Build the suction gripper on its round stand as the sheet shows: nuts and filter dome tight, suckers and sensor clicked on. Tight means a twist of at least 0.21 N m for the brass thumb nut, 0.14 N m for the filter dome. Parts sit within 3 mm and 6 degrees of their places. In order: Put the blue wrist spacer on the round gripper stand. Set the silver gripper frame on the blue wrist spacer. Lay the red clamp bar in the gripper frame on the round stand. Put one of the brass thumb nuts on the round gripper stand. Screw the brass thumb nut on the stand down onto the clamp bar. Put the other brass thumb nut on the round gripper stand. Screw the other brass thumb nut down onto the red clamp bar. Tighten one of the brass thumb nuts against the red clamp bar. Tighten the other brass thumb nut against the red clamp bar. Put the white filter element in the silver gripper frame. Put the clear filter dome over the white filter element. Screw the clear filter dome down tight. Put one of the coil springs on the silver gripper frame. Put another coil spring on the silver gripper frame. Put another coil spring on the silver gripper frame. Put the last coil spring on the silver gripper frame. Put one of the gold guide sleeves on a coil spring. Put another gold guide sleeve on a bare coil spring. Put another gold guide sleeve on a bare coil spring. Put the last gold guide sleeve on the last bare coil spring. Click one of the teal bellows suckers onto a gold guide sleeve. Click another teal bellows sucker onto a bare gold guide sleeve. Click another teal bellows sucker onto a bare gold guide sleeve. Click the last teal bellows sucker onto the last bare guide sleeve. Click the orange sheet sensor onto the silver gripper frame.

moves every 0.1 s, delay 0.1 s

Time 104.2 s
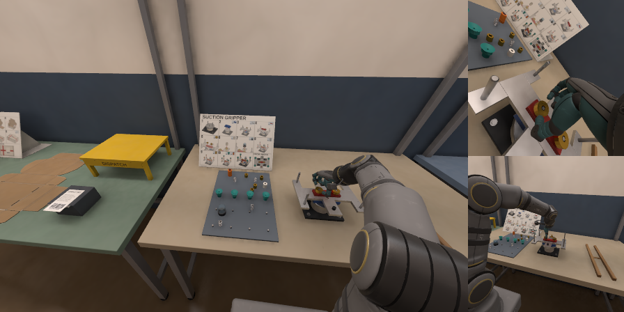C534 R584613362500600500483500599024t513514591i513564591m505536562e550552272

R500503500t499500500i500499500m501500500
R501506499t500498500i499504501
R501507499t500495501m500500501
R501506499
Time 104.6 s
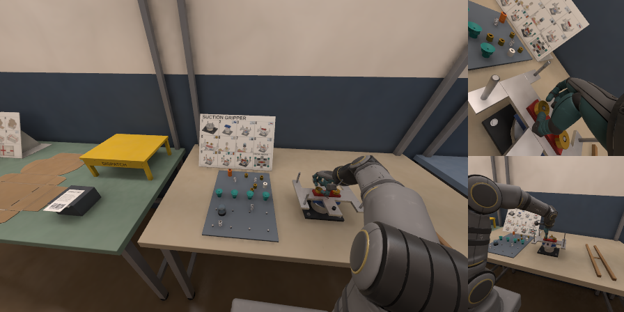C534 R584613362500600500483500599017t513518590i514559590m506536562e550552272

hold
hold
Rt500502500i500498500
Rt500505500i500495500
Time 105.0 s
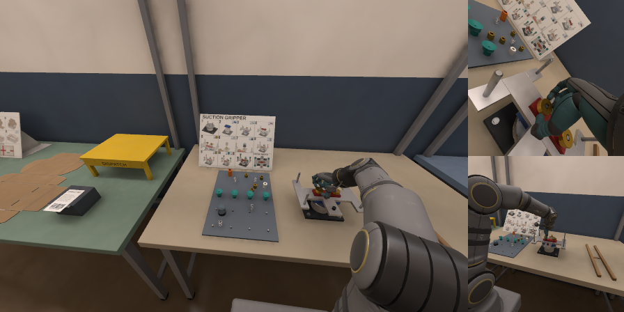C534 R584615362500600500483500599021t514516590i514563591m505536562e550552272

hold
Ri500495500
Rt500502500i500501500
Rt501502500i500501500
Rt500500499i500497499
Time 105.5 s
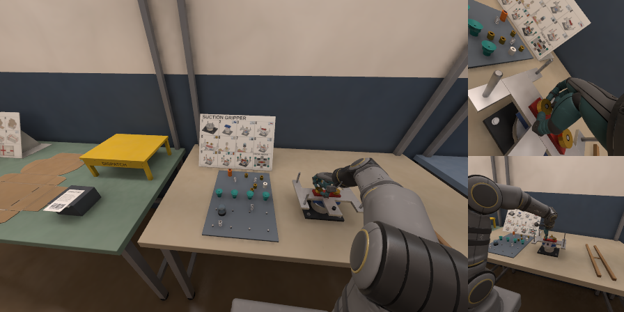C534 R584615362500600500483500599015t514520590i514559591m505536562e550552272

Rt501509497i502488496m500500498
Rt502516493i504481490m500500497
Rt502519492i504480489
Rt502520491i503479488m500500497
R499500500499507500500t503521490m500500497
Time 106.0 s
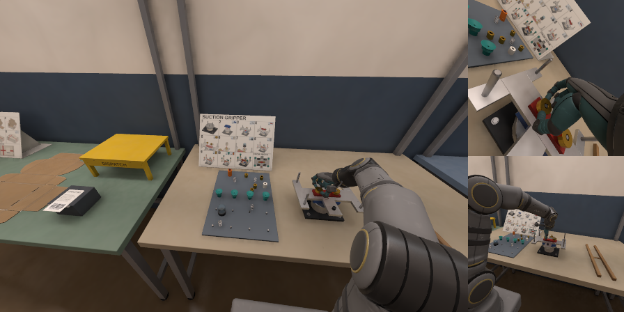C534 R584615362500600500483500599013t514521590i518557591m506536560e550552272

R500500500500516500500i502479488
R500501500500524500500m500500497
R500501500500528500500
R501501500500530500500
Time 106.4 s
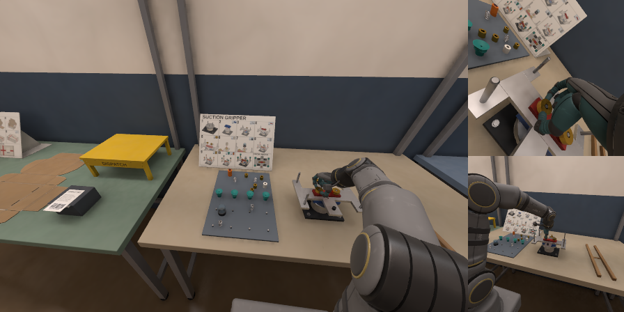C534 R584615362500600500492500600012t512522590i516557592m506536557e549551270

R501501500500530500500t506521490m500500498
R501501500500530500500
R501501500500530500500
R501501500500530500500
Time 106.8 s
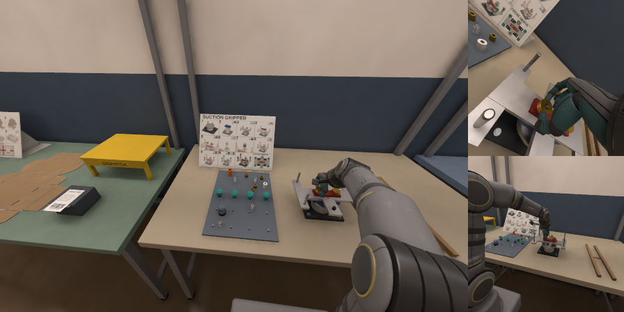C534 R584615362500600499526501596012t512522590i516557592m506536554e547550267

R501501500501530500500m500501499
R501501500501525500500
R501500500501520500500
R501501500500514500500
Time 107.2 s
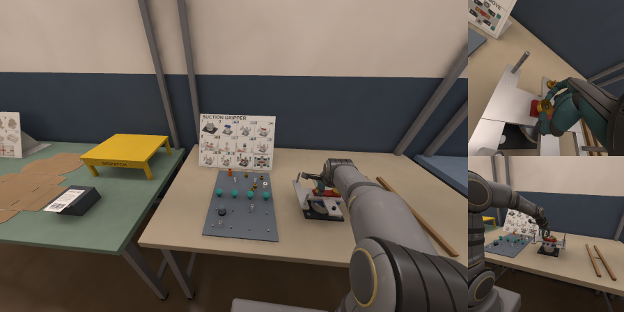C534 R584615362500600500554500584012t511522590i516557592m506537553e546550267

R502500500500512500500
R502500500500511500500t509521489
R501500500500497500500
hold
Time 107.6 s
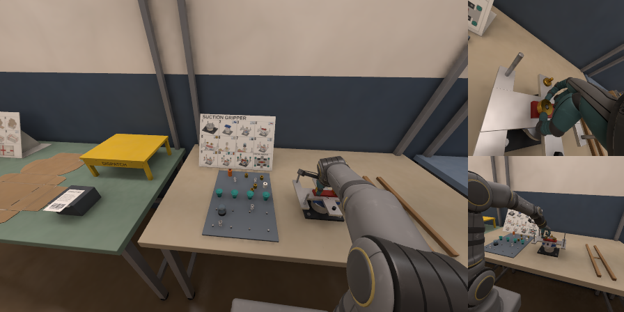C534 R584615362500600500565500576012t510522590i516557592m506537553e546550268

hold
hold
hold
Rt505511496i501488495
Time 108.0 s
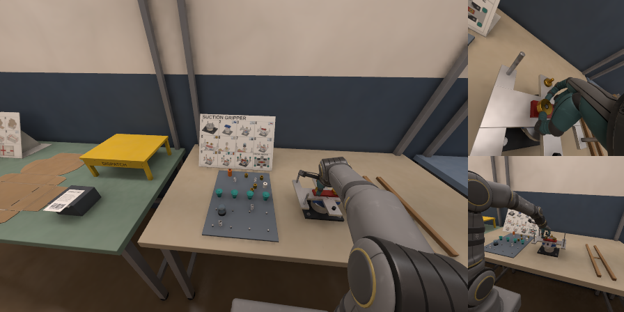C534 R584615362500600500561500580012t511522591i516557592m506537553e546550267

Rt499500500i500499500
Rt500499500i500501500
Rt500498500i500502500
Rt500497500i500502500
Rt500497500i500503500
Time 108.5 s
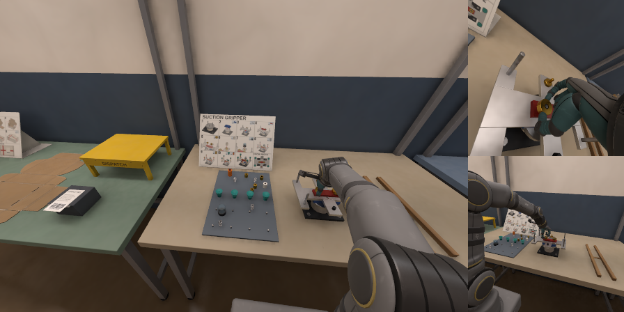C534 R584615362500600500561500579014t511521591i516558592m506537553e546550267

Rt501494500i499505500m500499503
Rt501496500i498504500m500500505
Rt502498500m500500506
Rm500500505
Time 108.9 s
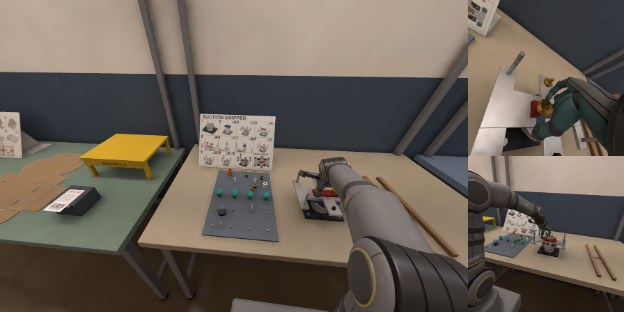C534 R584615362500600500561500579022t512515591i515563592m506537556e546550267

Rm500500505
hold
R501500500500491500500
R501500500500475501500
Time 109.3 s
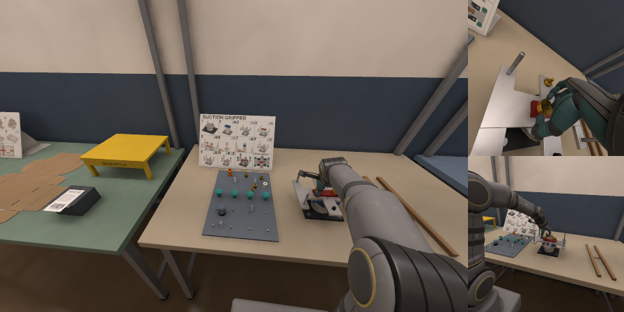C534 R584615362500600500561500579022t513516591i514563592m506537562e546550267

R502494500500468500500t500498500i499502500
R503482500500473500500
R507476501501480500500
R511477500500482500500
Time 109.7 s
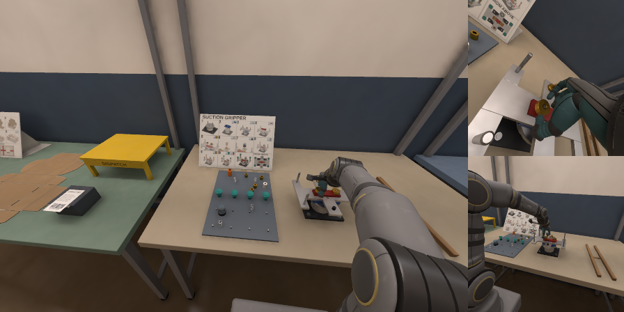C534 R584613362500600500537500593024t513514591i513565592m506537562e547550266

R515485499500480500500
R518491499500477500500
R520495499500476500500
R521497499500475500500
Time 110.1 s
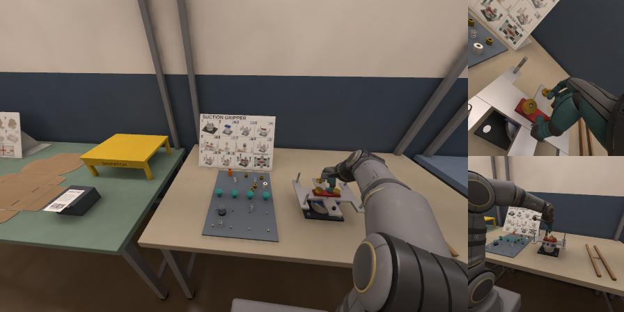C534 R588608362500600500520500598025t513514591i513565592m506537562e548551268

R521499499501475500500
R521501499501475500500
R521505499501476500500
R520510499500478500500
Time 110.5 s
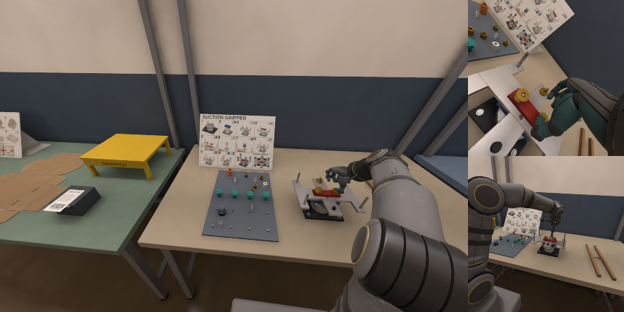C534 R594607361500600500493500600025t513514591i513565592m506537562e552552274

R517516499500484500500
R511522500500490500500
R505522500
hold
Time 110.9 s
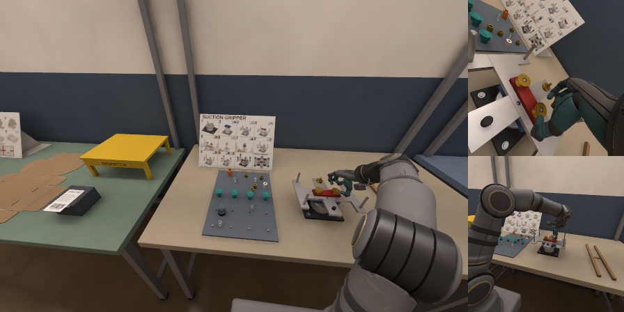C534 R599612361500600500473500596025t513514591i513565592m506537562e557555280

R500508500
hold
hold
hold
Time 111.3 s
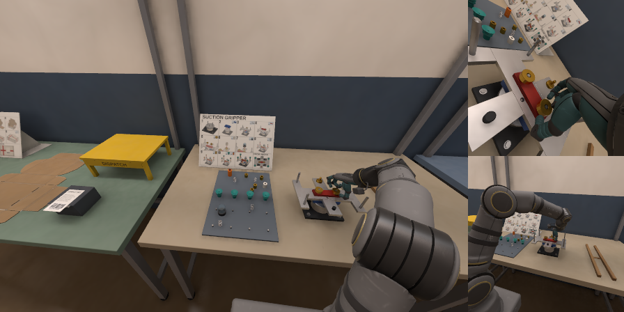C534 R600615361500600500472500596025t513514591i513565592m506537562e557555280

Rt500503500i500497500
Ri500497499
R501500499t500508498i501492497m500500498
Rt501503500i501496500m500499500
Ri501495501
Rt501500500i500496501m500500501
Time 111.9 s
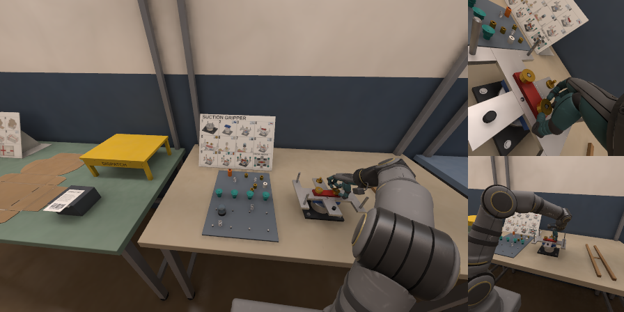C534 R600615361500600500473500596016t513519590i514559590m506537561e557555280

Rt500502500i500495500
Rt500503500i500501500
Rt500501500i500498499
Rt501508497i502490495m500500499
Rt502516493i504482490m500500497
Rt502520491i504479488
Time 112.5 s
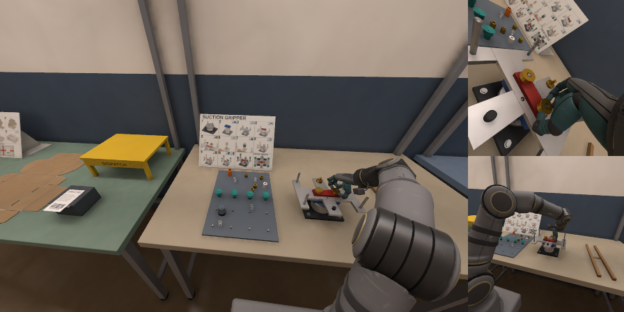C534 R600615361500600500473500596014t514521590i514557591m506537562e557555280

R499499500500501500500m500500497
R498499499500509500500t504521491i497479488m500500497
R500500500500517500500t506521490
R501500500500525500500t505517492i501482490m500500497
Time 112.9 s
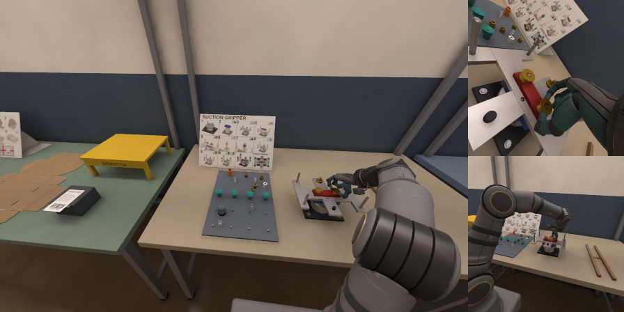C534 R600615361500600500474500597013t512521591i517556592m506537558e557555280

R501500500500528500500t504513494i501485492
R500500500500530500500t503509496i501488495m500500497
R500500500500530500500t503511495i502487493
R500500500500530500500t503514494i503485492m500500498
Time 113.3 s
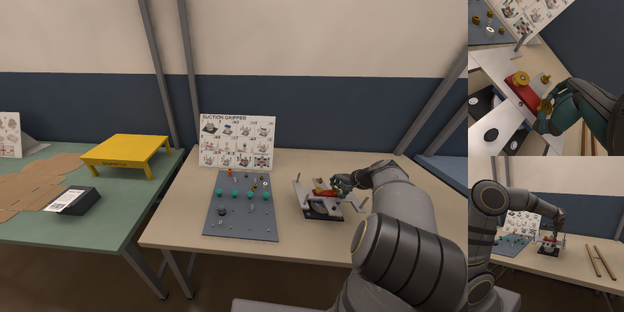C534 R600615361500600500501500600013t514521591i514557592m506537555e553553276

R501500500500530500500t503516493i503483491m500501498
R501500500500530500500t504518491i504481489
R501500500501529500500t504520490i504479488
R501499500501524500500t505521489i505479487
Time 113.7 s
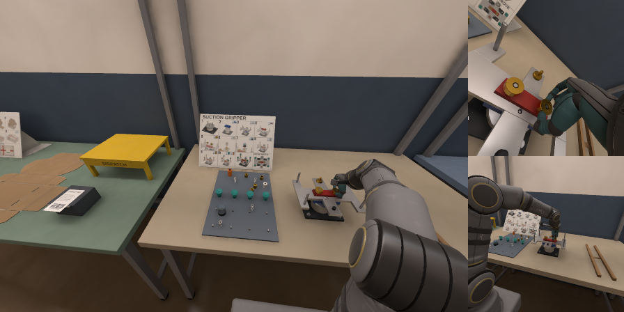C534 R600615361500600500532500595013t513521591i514557592m506538553e550552273

R500499501501518500500
R500499501500514500500i504479487
R500499501500512500500
R501499501500511500500
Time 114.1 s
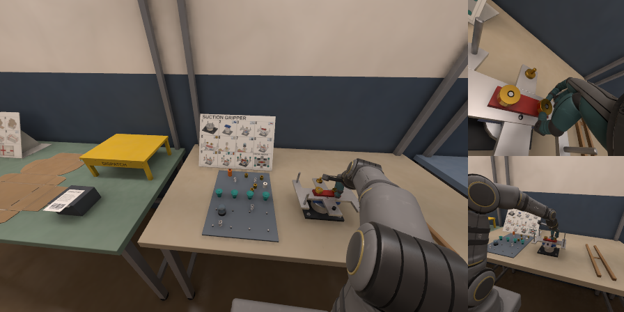C534 R600615361500600500552500585013t511522591i514556592m506538553e548551272

R501499500500511500500
R501500500500511500500
R501500500500511500500
R501500500500511500500
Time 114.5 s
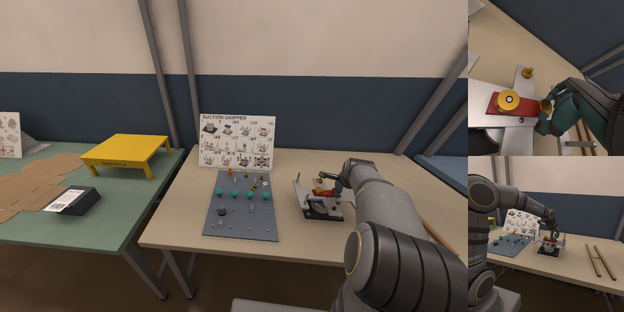C534 R600615361500600500561500579013t511522591i514556592m506538553e548551272

R501500500500510500500
R501500500500511500500
R500500500500497500500
Rt509521489
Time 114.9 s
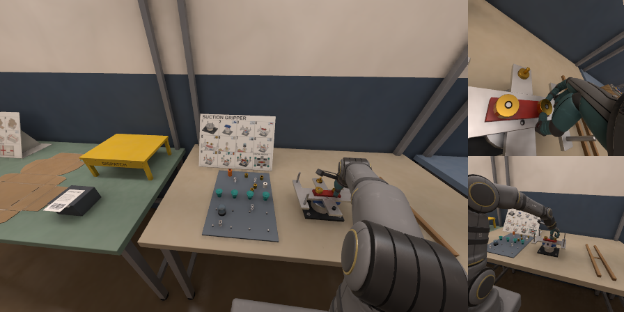C534 R600615361500600500569500572013t510522591i514556592m506538553e547552273

hold
R500500501500498500500
R500500501
Rt504511495i502488495
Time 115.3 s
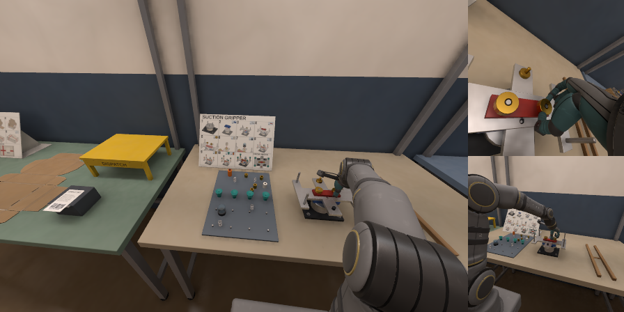C534 R600615361500600500565500576013t512522591i514556592m506538553e547551272

Rt499500500i500499500
Rt500499500i500501500
Rt500498500i500502500
Rt500497500i500502500
Rt500497500i500503500
Rt500494500i499506500m500499504
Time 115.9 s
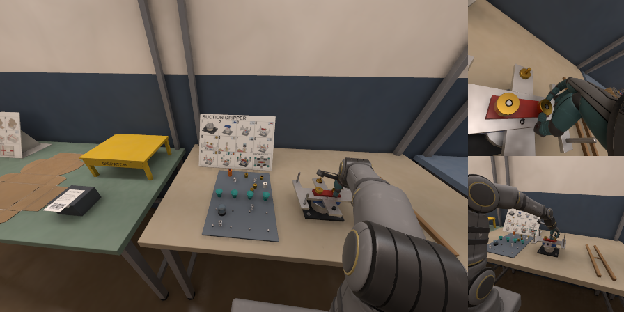C534 R600615361500600500565500576016t511520591i514558592m506538553e547552273

Rt501496499i499505499m500500505
Rt502498499i499503499m500500505
Rm500500505
Rm500500504
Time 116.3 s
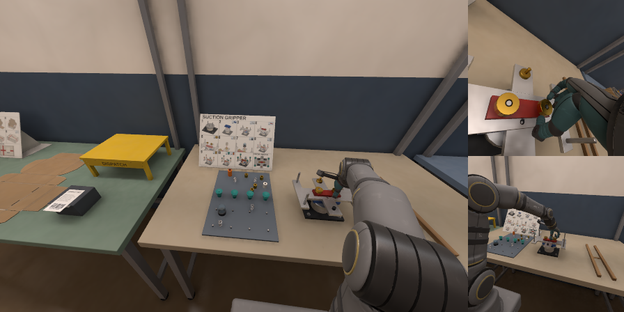C534 R600615361500600500566500576023t511515591i513563592m506537556e547552273

Rm500499504
hold
hold
R499489500t500499500i500501500
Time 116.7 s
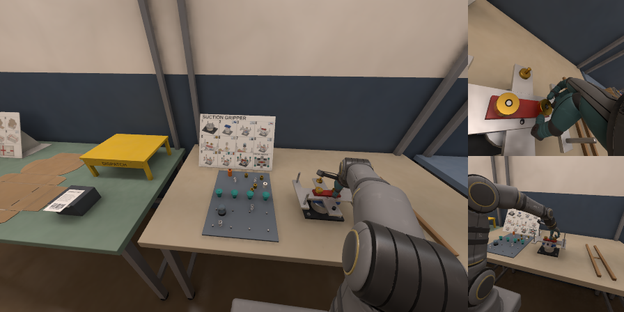C534 R600615361500600500566500576022t513515590i513564591m506536562e547552273

R498479501500498500500
R495476501500492500500
R493481501500485500500
R491488501500480500500
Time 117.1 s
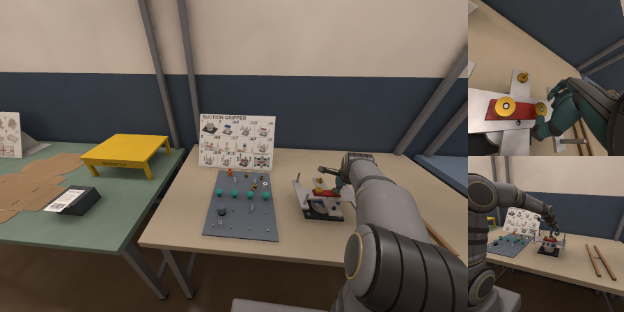C534 R599611361500600500564500577024t513514590i513564591m506536562e547551271

R489492502500477500500
R488495502500476500500
R488497502500476500500
R488498502500476500500
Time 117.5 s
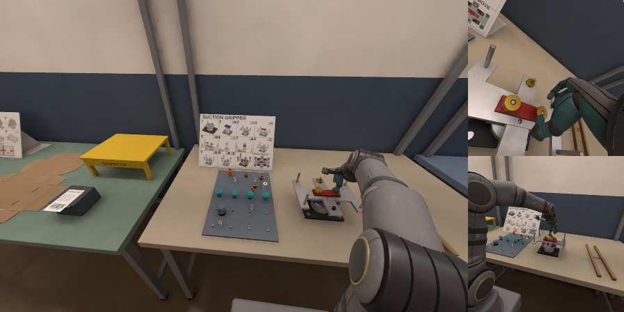C534 R595607361500600500543500590024t513514590i513565591m506536562e548551270

R487498502500476500500
R487499502500476501500
R487500502500476501500
R488501501500476501500
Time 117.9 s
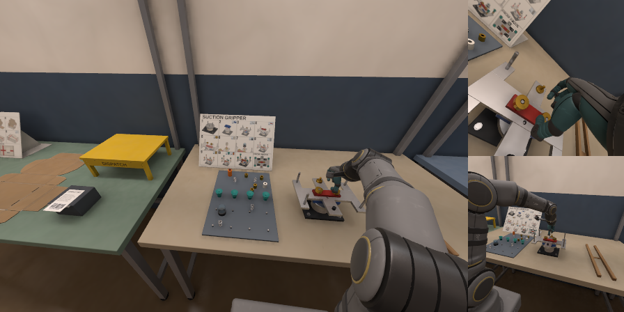C534 R592607362500600500522500598024t513514590i513565591m506536562e548551270

R488502502500475500500
R488502501501475500500
R488504502501476500500
R488508501500478500500
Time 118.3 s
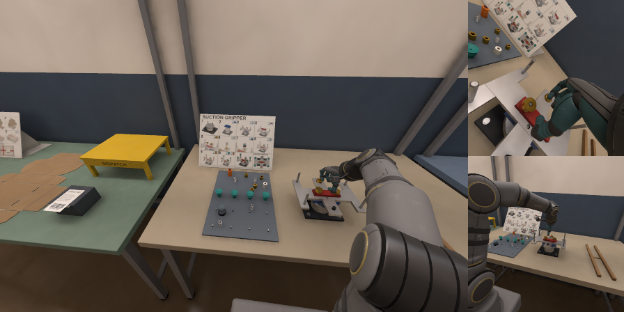C534 R588607362500600500496500600024t513514590i513565591m506536562e549551272

R489512502500482500500
R491518501500488500500
R495522501
R498518500
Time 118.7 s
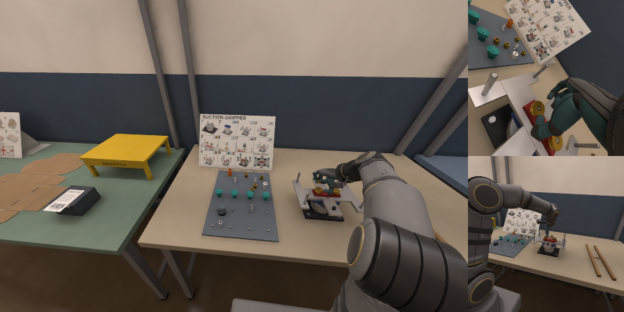C534 R584611362500600500474500597024t513514590i513565591m506536562e550552274

hold
hold
hold
hold
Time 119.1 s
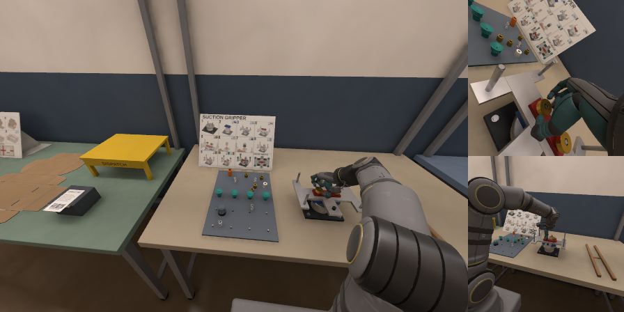C534 R584615362500600500473500596024t513514590i513565591m506536562e551552275

Rt500502500i500497500
hold
R500501500t501507499i501492498m500500498
Rt501503500i501496500m500500501
Rt501503500i501495500
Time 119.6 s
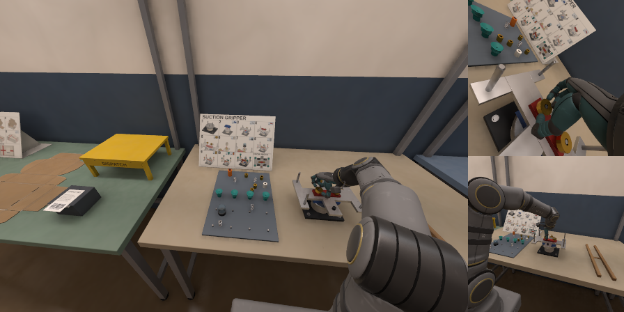C534 R584615362500600500473500596020t513516590i514561591m506536562e551552275

Ri500496501
Rt500502501
Rt500502500i500497499m500500499
Rt501511497i502489495m500500498
R501500500t502518492i504483490m500500497
Rt502520491i504481488m500500497
R501500499500504500500i504480489m500500497
